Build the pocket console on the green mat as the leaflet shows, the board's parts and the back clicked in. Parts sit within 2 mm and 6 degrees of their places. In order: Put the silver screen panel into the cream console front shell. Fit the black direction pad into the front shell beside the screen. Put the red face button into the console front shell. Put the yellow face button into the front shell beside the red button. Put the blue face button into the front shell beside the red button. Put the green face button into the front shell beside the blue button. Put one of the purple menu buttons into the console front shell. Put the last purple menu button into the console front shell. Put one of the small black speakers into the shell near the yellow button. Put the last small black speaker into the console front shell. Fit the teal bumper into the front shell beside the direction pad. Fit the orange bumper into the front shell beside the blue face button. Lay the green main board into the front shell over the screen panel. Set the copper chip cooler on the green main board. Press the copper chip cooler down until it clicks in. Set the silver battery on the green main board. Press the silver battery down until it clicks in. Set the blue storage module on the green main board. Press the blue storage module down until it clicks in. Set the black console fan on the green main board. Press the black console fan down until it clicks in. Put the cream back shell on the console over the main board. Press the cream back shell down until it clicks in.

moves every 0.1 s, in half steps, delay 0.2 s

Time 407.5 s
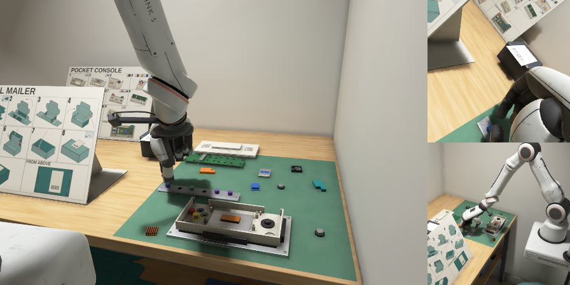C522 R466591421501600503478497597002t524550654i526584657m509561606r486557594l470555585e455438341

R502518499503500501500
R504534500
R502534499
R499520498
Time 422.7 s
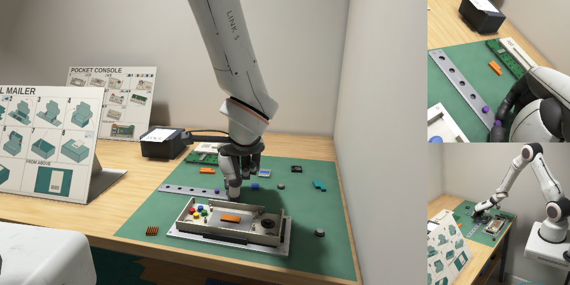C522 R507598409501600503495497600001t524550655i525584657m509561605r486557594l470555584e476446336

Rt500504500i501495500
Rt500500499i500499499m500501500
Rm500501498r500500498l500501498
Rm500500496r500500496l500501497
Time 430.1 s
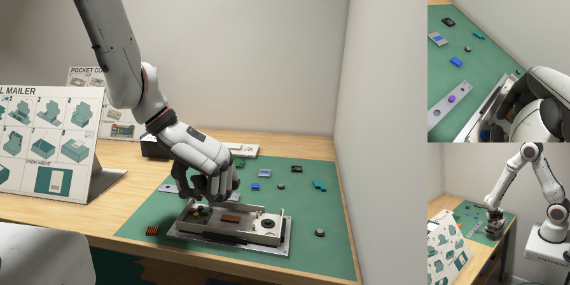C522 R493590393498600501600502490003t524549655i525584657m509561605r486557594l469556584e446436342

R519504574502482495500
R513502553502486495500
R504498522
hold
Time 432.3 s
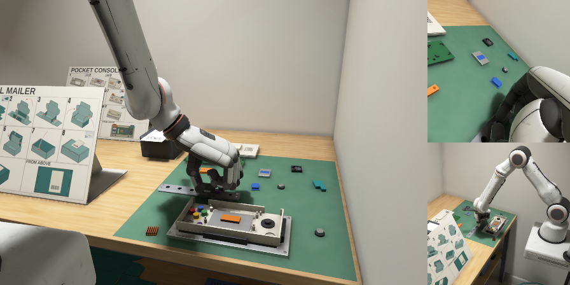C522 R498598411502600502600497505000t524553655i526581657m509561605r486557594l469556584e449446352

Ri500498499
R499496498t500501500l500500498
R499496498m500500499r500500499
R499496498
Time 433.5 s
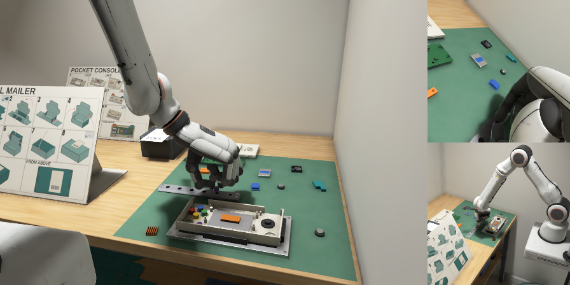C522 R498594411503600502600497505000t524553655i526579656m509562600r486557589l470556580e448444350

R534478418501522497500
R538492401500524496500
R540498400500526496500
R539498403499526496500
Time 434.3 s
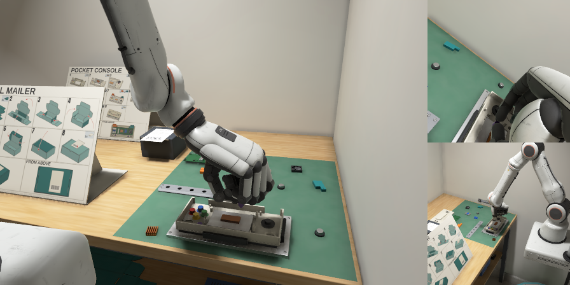C522 R513587375508600502596493472000t524553654i526579656m509562600r486557589l470556580e454434336

R508530477
R502526495497502499500
R500512500
R500500500
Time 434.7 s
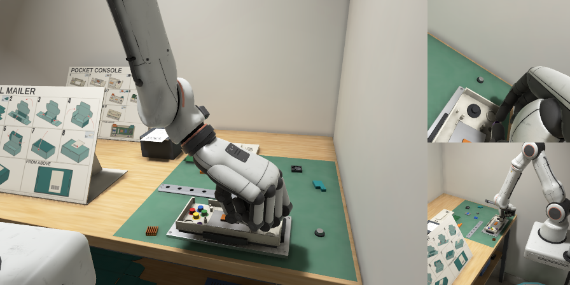C522 R516593366509600501593491464000t524553654i526579656m509562600r486557589l470556580e458437338

hold
hold
R498502501
hold
R497504499
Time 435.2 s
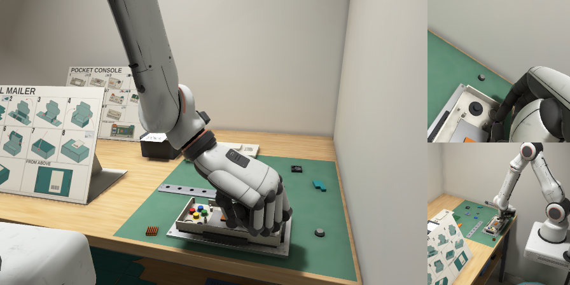C522 R516594366510600500593491464000t524553654i526579656m509562600r486557589l470556580e458438339

R499504498
R499504498
R499504498
hold
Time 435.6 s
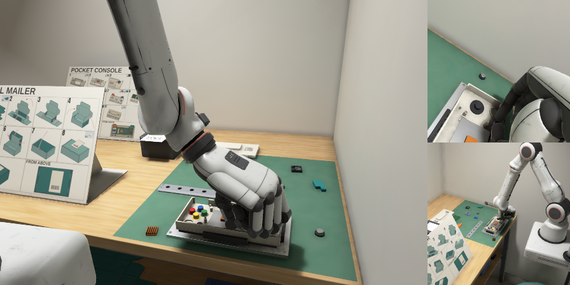C522 R516595366510600500593491464000t524553654i526579656m509562600r486557589l470556580e459439340

hold
hold
Rt500501500
Rt499500500i500499500
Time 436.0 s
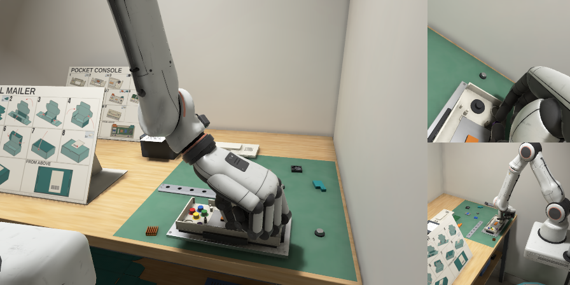C522 R516595366510600500593491464000t524553654i526579656m509562600r486557589l470556580e459439340

Rt500499500i500501500
Rt500498500i500502500
R499498498t500497500i499503500
Rt500497500i499503500
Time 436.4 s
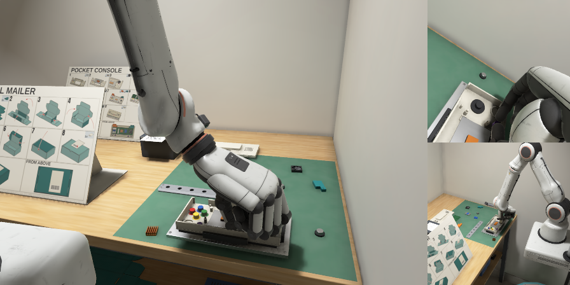C522 R516595366510600500593491464000t524552655i526580656m509562600r486557589l470556580e459439340

hold
R500498500i500501500
R500490500
R500476500i500501500m500500501r500500501
R505472513498494501500m500500503r500500502l500500502
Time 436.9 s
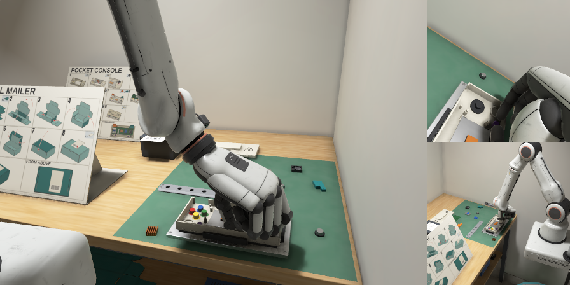C522 R516595366510600500593491464001t524549654i526583656m509562600r486557589l470556580e459439340

R517476538496482501500r500500503
R531486563495474504500m500500503r500500503l500500502
R540494579493468505500m500500503l501500502
R541500587493464505500r500500502
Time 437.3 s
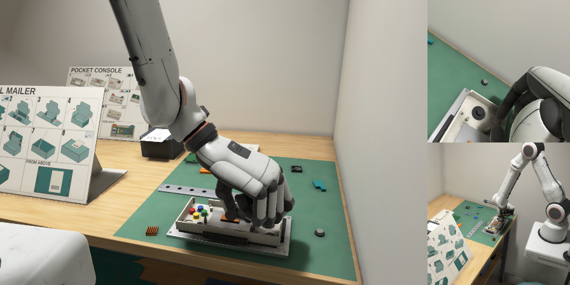C522 R519590372509600499596491472002t524549655i526584657m509561603r486557591l469556582e458437338

R541502587494464502500l501499502
R542500589494464502500
R539500588494464502500
R539500588496464501500
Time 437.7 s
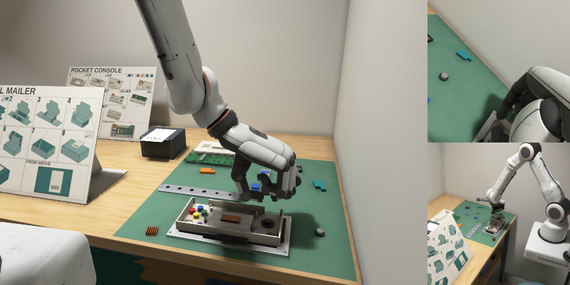C522 R527590388506600495600493496002t524549654i526584657m509561605r486557594l470556584e461441341

R542500589496464501500
R539502581496466500500
R532508569497470499500
R519508548499480498500
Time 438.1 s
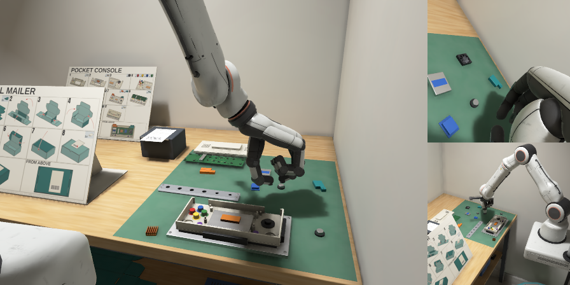C522 R537591410506599490596497526002t524549655i526584657m509561605r486557594l470555585e467450347

R508504520502492499500
hold
hold
R499498498502500499500
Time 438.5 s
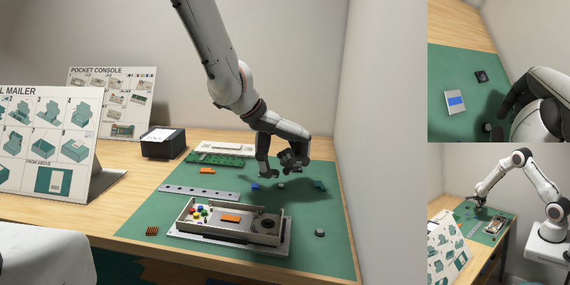C522 R540592418508599488592498538002t524549654i526584657m509561605r486557594l470555585e469453350

R498508501
R498526501
R497534499
R497526499
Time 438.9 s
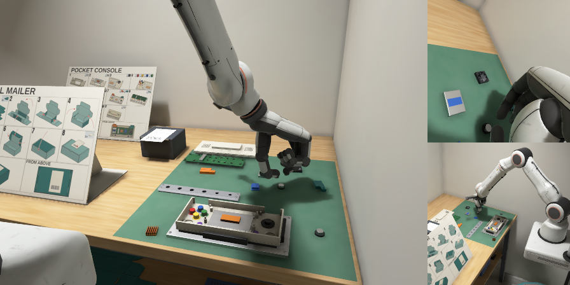C522 R541593419508599489592497538002t524549654i526584657m509561605r486557594l470555585e469454350

R497512499
hold
R499500498
hold
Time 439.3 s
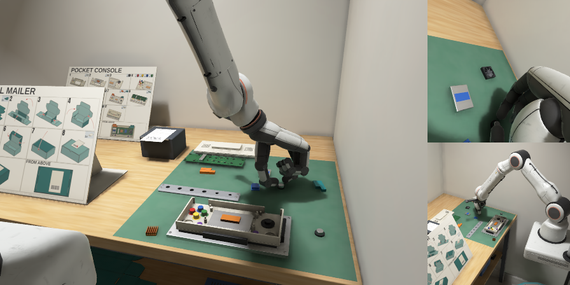C522 R540599419508599489592497538002t524549655i526584657m509561605r486557594l470555585e470457352

R499498498
Rt500505500i500495500
hold
Ri500495500
Rt500499500i500499499
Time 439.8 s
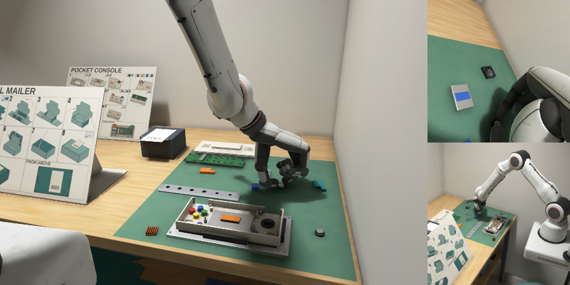C522 R540599419508599489592497538001t524550655i526583657m509561605r486557594l470555585e470457352

Rt501502498i501496497m500501499r500500499l500501499
Rt501505497i501494496m500500496r500500496l501500496
Rt501507497i501493497m500500495l501500496
Rm500500495r500500496l501501496
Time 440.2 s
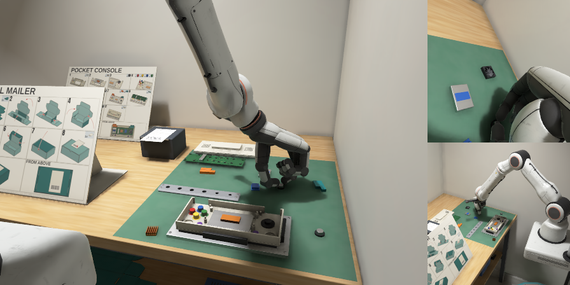C522 R540599419508599489592497538000t524552655i526580656m509562604r486557593l470556584e470457352

R499490498t501508497m500500495r500500496l501501496
R499476498m500500496r500500496
R491460493t501508496m500500496r500501496l500501497
R476452482500500504500m500500496r499501496l500501497
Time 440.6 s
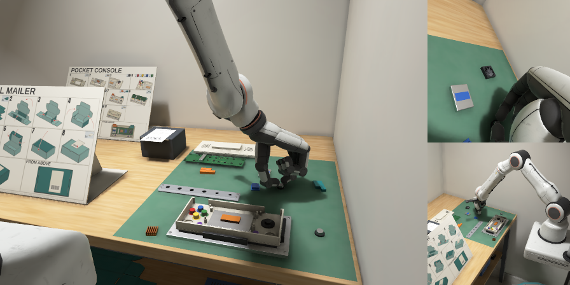C522 R540599419508599489592497538000t524552655i526580657m509562598r486557588l470556579e470457352

R454456466499500509500m500500496r499501496l500501497
R433472449499500509500m500500496r499501496l500501497
R420488439498500512500
R417496436498500512500m500502498r500502498l500501498
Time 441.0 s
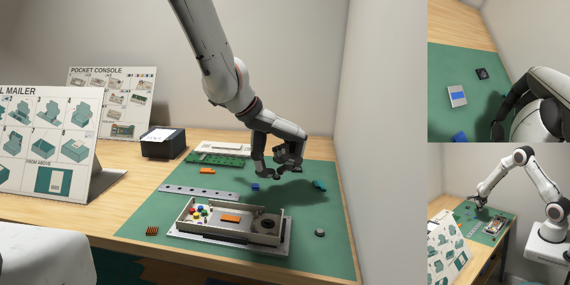C522 R533589413504599489592500538000t524552655i526580657m509562592r486558583l470558575e464445345

R417498436498500512500
R415498437497500514500
R415498437497500514500m500501499r499502499
R417500436498500512500
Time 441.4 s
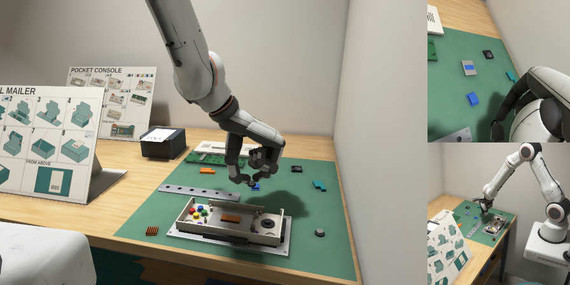C522 R517588402498599489592506538000t524552655i526580657m509563590r486559580l469559573e459438339

R417500436498500512500
R416500434497502514500
R422504439497502514500
R433512449498500512500
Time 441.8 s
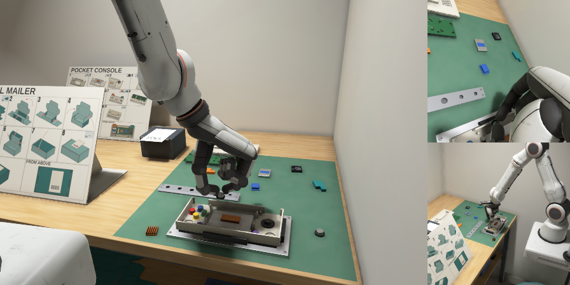C522 R498587389491599489591513538000t524552655i526580657m509564589r485561580l469559572e452431331

R456520466497500510500
R480528482
R496524495
R499512498
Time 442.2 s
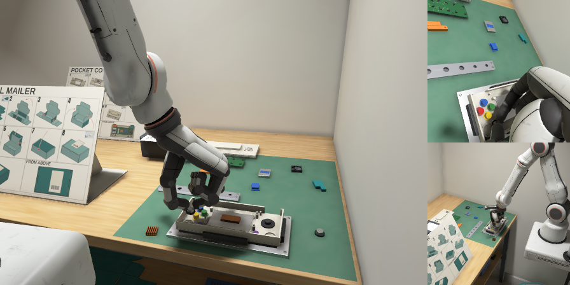C522 R483590378483598488590520537000t524552655i526580657m509564589r485561580l469559572e448428328

hold
hold
hold
R500500500499498498500
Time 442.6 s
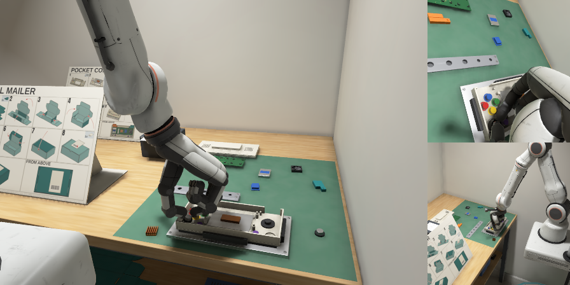C522 R483593377482598487590522537000t524552655i526580657m509564589r485561580l469559572e449429330

R498502501
R498502501
R500504500499500498500
R502504499
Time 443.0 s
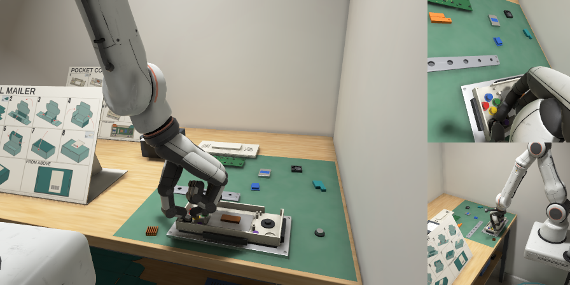C522 R483593378483598487590521538000t524552655i526580657m509564589r485561580l469559572e449429330

R502504499
hold
hold
hold
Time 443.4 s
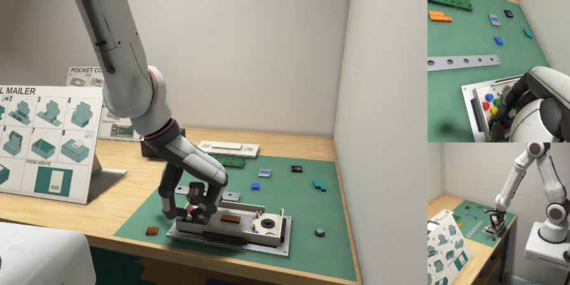C522 R483594378484598486590521538000t524552655i526580657m509564589r485561580l469559572e449430331

Rt501504498i501496498
R499498498t500501500i500499500
Rt500499500i500501500
Rt500498500i500502500
Rt500497500i500503500
Rt500498500m500498507r500500504l500499502
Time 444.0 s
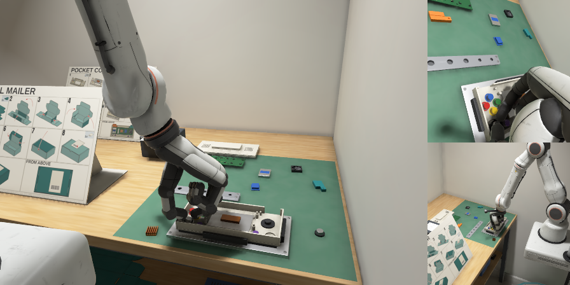C522 R483594378484598486590520538000t524551655i526581657m509564589r485561580l469559572e449430331

Rm500499508r500499506l501497508
Rm500500508r501495507l501498505
R500490500m500500504r500497507l502497505
R500476500m500500503r500501505l501498504
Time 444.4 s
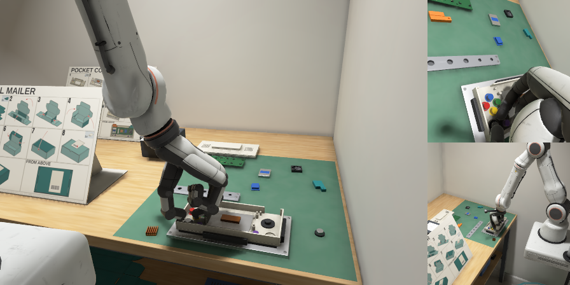C522 R483594378484598486590520538003t524549655i526583657m509563597r486559586l469556578e449430331

R512472497499492498500m500500503r500501505
R533476496496480495500m499500503r500500503l500500502
R550486495495472493500m499500503l500501502
R557494497496468491500m500500503r500499502
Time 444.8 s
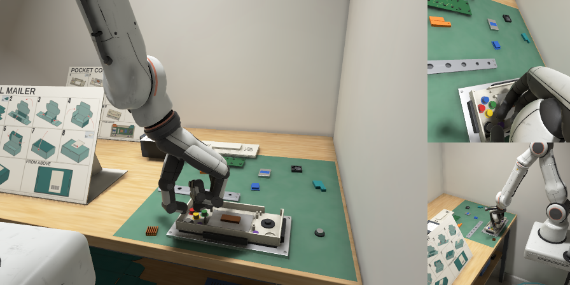C522 R486589377486598484588519544003t524549655i526584657m509563601r486558592l470554582e448428327

R558500494496466491500m500500503l501501502
R558500494498466490500
R558500494498468490500m500499502
R553500494500472489500
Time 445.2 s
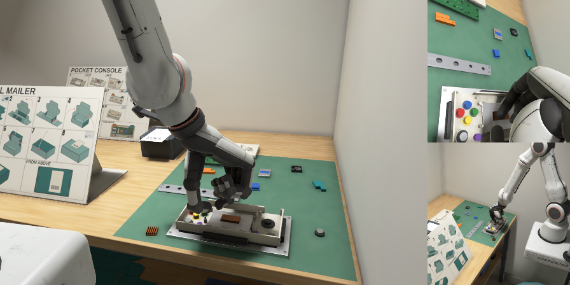C522 R498589377496598479577516562003t524549655i526584657m509562604r486557594l470555584e452428326

R552500495500472489500
R547500494501474491500
R545500495501474491500
R543500494503474490500
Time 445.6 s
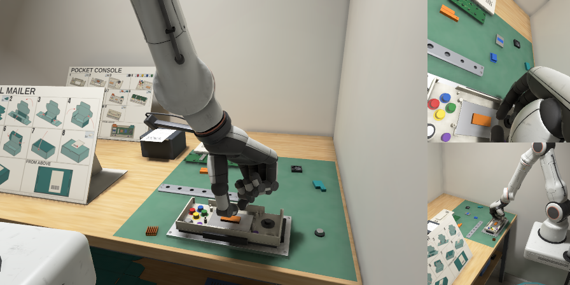C522 R512589375510597479560511579002t524549655i526584657m509561605r486557594l470556585e460430324

R545500493503474490500
R545502493503476490500
R547502494503474490500
R549502493503472492500
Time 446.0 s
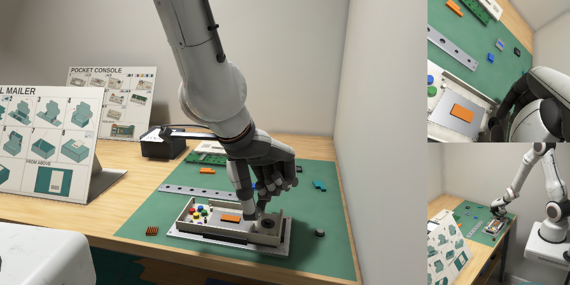C522 R523590374520596482545507589002t524549655i526584657m509561605r486557594l470556585e466432323

R555500491503470490500
R556502490504468490500
R556502490505466491500
R558502490505466491500
